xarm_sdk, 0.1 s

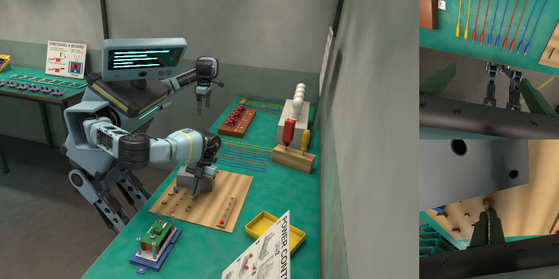R 494 -243 32, -12 -34 -93, 99 0 -13, 5. L 364 208 210, 1 1 -100, 0 -100 -1, 110. Base. Camera 828 -1160 732, -27 86 -43, 95 31 4
right.set_servo_cartesian([494.3, -242.6, 32.3, -172.2, 19.9, 92.5])
right.set_gripper_position(35)
left.set_servo_cartesian([364.3, 208.1, 210.4, -179.7, -0.4, 0.1])
left.set_gripper_position(850)
base.move(0.0, 0.0, 0.0)

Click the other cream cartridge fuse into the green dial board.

right.set_servo_cartesian([489.9, -269.7, 48.7, -173.1, 19.8, 92.2])
right.set_gripper_position(0)
left.set_servo_cartesian([364.2, 207.9, 210.5, -179.6, -0.5, 0.1])
base.move(-0.1, 0.1, 0.0)
